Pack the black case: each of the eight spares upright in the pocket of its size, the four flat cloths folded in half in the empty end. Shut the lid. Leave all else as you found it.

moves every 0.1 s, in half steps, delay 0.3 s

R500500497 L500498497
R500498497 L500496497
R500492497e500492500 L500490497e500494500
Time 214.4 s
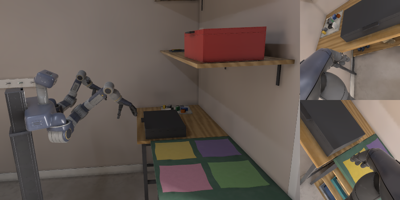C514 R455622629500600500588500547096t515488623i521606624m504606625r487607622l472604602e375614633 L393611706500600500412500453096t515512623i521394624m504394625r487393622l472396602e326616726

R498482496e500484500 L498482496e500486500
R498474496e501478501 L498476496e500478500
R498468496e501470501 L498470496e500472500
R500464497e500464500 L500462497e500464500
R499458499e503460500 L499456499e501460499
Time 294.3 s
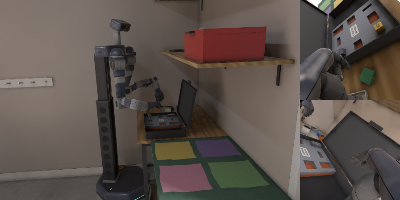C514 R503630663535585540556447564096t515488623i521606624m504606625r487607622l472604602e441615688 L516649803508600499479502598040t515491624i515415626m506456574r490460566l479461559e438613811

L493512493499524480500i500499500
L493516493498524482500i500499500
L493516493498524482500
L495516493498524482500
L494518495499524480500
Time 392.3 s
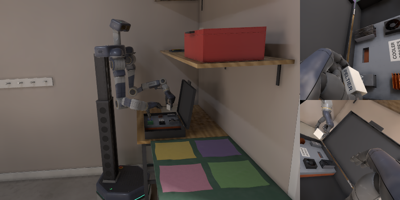C514 R503630663535585540556447564096t515488623i521606624m504606625r487607622l472604602e441616688 L540648764499600500451500587033t515486624i516421625m507455562r490458556l478458551e457616796

L509508449497530500500
L510510450499530501500
L509514454500530500500
L508524461500522500500
L507540474500510500500
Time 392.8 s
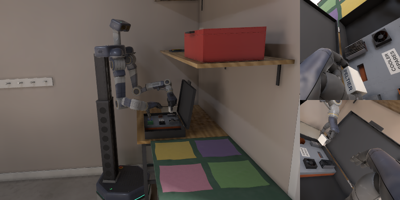C514 R503630663535585540556447564096t515488623i521606624m504606625r487607622l472604602e441616688 L542649750499600500479499598033t515486624i516421625m507455562r490458556l478458551e467614793

L503544484
L500536494499500499500
L499524501
L497510503
hold
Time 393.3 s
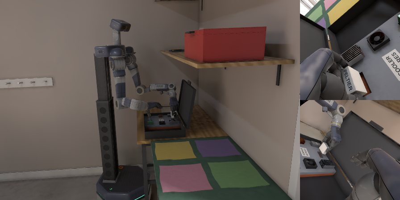C514 R503630662535585540556447564096t515488623i521606624m504606625r487607622l472604602e441616688 L544658740498600501495499600033t515486624i516421625m507455562r490458556l478458551e475612790

hold
L499500501
L500504500499498499500
L501508499499496499500
L499506499
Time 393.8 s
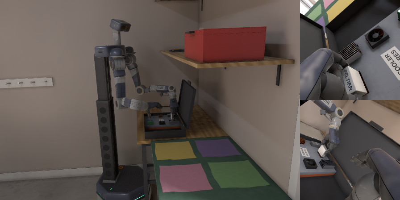C514 R503630663535585540556447564096t515488623i521606624m504606625r487607622l472604602e441616688 L544661740499600501495499600033t515486624i516421625m507455562r490458556l478458551e474612790

L497504500
L499504501
L499504501
L499506501
L499510501
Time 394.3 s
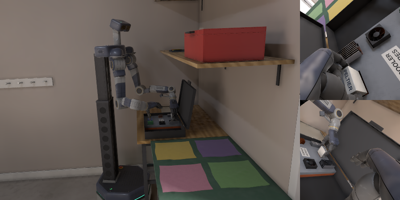C514 R503630663535585540556447564096t515488623i521606624m504606625r487607622l472604602e441616688 L544663739499600500493500600033t515486624i516421625m507455562r490458556l478458551e474612790

L499498501t499486499r500499500
L500496503
hold
hold
hold
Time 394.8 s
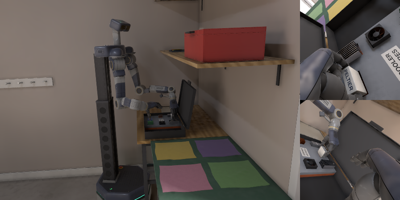C514 R503630663535585540556447564096t515488623i521606624m504606625r487607622l472604602e441616688 L544663739500600500493500600034t515487624i516422625m507455562r490457556l478458551e474612790

hold
hold
L497498503
L496498502
hold
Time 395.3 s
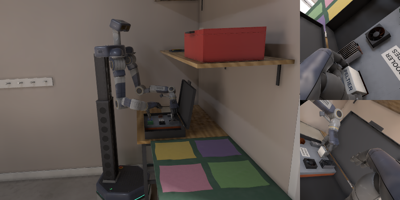C514 R503630663535585540556447564096t515488623i521606624m504606625r487607622l472604602e441616688 L544663739499600500493500600033t515487624i516422625m507455562r490457556l478458551e474612790

L496500502
L496502502
L499504501
L499506501t502486498
L499510501
